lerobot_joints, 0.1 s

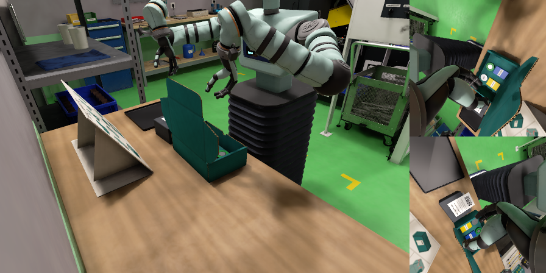R joints 76 48 -37 100 140 -126 -84, 499 -111 1083, 56 41 -72, -79 0 -62, 55, tips 13 5 104, 18 73 105, 3 73 105. L joints 66 58 -27 101 148 -135 -89, 500 201 1082, 56 -40 -72, 79 0 61, 30, tips 12 -18 104, 18 -60 105, 3 -60 105. Torso joints 251. Base. Camera 925 760 1355, -49 -71 -52, -81 59 -4
{"right_j1.pos": 75.6, "right_j2.pos": 47.6, "right_j3.pos": -37.4, "right_j4.pos": 100.4, "right_j5.pos": 139.6, "right_j6.pos": -126.0, "right_j7.pos": -83.9, "right_grip.pos": 69, "right_thumb_x.pos": 12.8, "right_thumb_y.pos": 5.0, "right_thumb_z.pos": 104.4, "right_index_x.pos": 17.8, "right_index_y.pos": 72.9, "right_index_z.pos": 105.2, "right_middle_x.pos": 3.1, "right_middle_y.pos": 73.1, "right_middle_z.pos": 105.0, "left_j1.pos": 65.5, "left_j2.pos": 57.5, "left_j3.pos": -26.7, "left_j4.pos": 100.7, "left_j5.pos": 147.9, "left_j6.pos": -135.4, "left_j7.pos": -88.8, "left_grip.pos": 37, "left_thumb_x.pos": 12.5, "left_thumb_y.pos": -18.1, "left_thumb_z.pos": 104.1, "left_index_x.pos": 18.3, "left_index_y.pos": -60.1, "left_index_z.pos": 105.0, "left_middle_x.pos": 3.2, "left_middle_y.pos": -60.4, "left_middle_z.pos": 105.1, "t1.pos": 251.0, "forward.pos": 0.0, "left.pos": 0.0, "turn_left.pos": 0.0}

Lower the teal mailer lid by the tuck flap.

{"right_j1.pos": 76.4, "right_j2.pos": 46.8, "right_j3.pos": -38.1, "right_j4.pos": 100.1, "right_j5.pos": 139.3, "right_j6.pos": -126.0, "right_j7.pos": -83.0, "right_grip.pos": 69, "right_thumb_x.pos": 12.8, "right_thumb_y.pos": 5.0, "right_thumb_z.pos": 104.4, "right_index_x.pos": 17.8, "right_index_y.pos": 72.3, "right_index_z.pos": 105.1, "right_middle_x.pos": 3.1, "right_middle_y.pos": 72.6, "right_middle_z.pos": 105.0, "left_j1.pos": 64.5, "left_j2.pos": 58.2, "left_j3.pos": -25.8, "left_j4.pos": 100.7, "left_j5.pos": 148.1, "left_j6.pos": -135.4, "left_j7.pos": -89.7, "left_grip.pos": 37, "left_thumb_x.pos": 12.2, "left_thumb_y.pos": -18.1, "left_thumb_z.pos": 104.2, "left_index_x.pos": 18.2, "left_index_y.pos": -60.2, "left_index_z.pos": 105.0, "left_middle_x.pos": 3.2, "left_middle_y.pos": -60.4, "left_middle_z.pos": 105.0, "t1.pos": 251.0, "forward.pos": -1.7, "left.pos": 31.9, "turn_left.pos": -0.7}
